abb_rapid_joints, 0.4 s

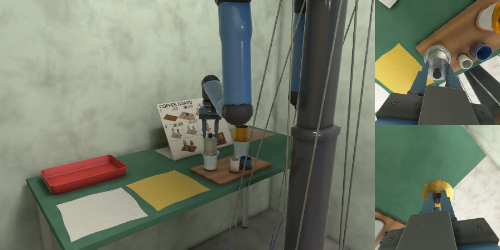R joints 64 -9 111 0 -102 -23, 213 -481 149, 0 0 -100, -65 -76 0, 16. L joints -26 -17 123 0 -106 -20, 301 108 177, 0 0 -100, -71 -70 0, 40. Torso joints 842. Base. Camera -635 949 552, 77 -59 -26, -61 -79 -1
T_ROB_R: MoveAbsJ [63.6,-9.3,111.4,0.2,-102.0,-23.2], vmax, fine, tool0;
T_ROB_R: g_MoveTo 16.4;
T_ROB_L: MoveAbsJ [-26.0,-16.8,122.8,-0.1,-106.0,-19.6], vmax, fine, tool0;
T_ROB_L: g_MoveTo 40.4;
Set_torso [842.4];
Set_base [0.0,0.0,0.0];

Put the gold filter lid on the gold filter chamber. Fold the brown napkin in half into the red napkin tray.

T_ROB_R: MoveAbsJ [59.2,-9.8,113.1,0.2,-103.2,-21.7], vmax, fine, tool0;
T_ROB_R: g_MoveTo 11.6;
T_ROB_L: MoveAbsJ [-25.5,-16.2,125.6,0.2,-109.2,-23.8], vmax, fine, tool0;
T_ROB_L: g_MoveTo 50.4;
Set_base [0.0,-0.1,0.0];
